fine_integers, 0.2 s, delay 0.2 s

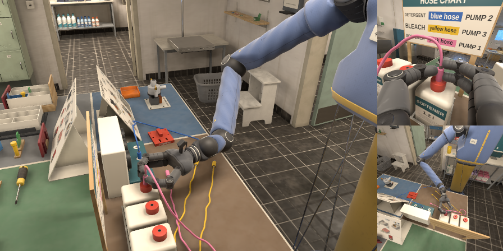R 824 -133 179, 93 38 0, 38 -92 8, 7, tips 0 -16 158, 15 13 160, -15 15 160. Base. Camera 900 581 764, -26 -83 -49, -96 29 0
82445,-13276,17930,-20246,-4816,-20509,698,0,-1568,15764,1517,1283,15988,-1517,1477,15981,0,0,0

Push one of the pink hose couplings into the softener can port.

82359,-13348,17632,-20208,-4809,-20542,3047,0,-2898,15871,1517,2747,16010,-1517,2723,15975,-3,-4,0
